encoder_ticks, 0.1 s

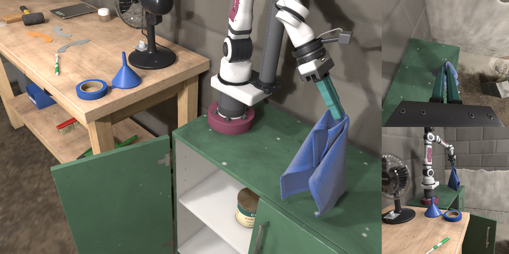R joints -60 -1 117 -131 -43 -50, 128 404 1104, -7 62 -78, 99 10 0, 5. Camera 816 633 1540, -55 -57 -60, -73 69 1
1362,2040,3378,557,1562,1478,5

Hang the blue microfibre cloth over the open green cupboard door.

1422,2025,3310,525,1482,1577,0
